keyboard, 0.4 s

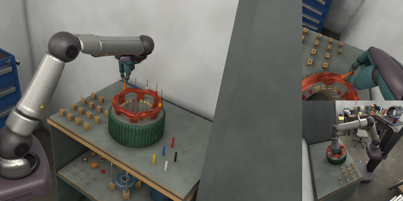R -66 711 1285, -1 100 0, -55 -1 83, 0, tips 16 37 124, 16 58 126, 7 45 63, -11 43 56, -22 42 51. Base. Camera 951, 4 54 84, 100 -7 0

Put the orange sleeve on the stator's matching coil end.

> r3 z10 thumb 0 -7 0 index -1 6 -1 middle 0 -1 6 ring 0 -2 5 little 0 -2 4
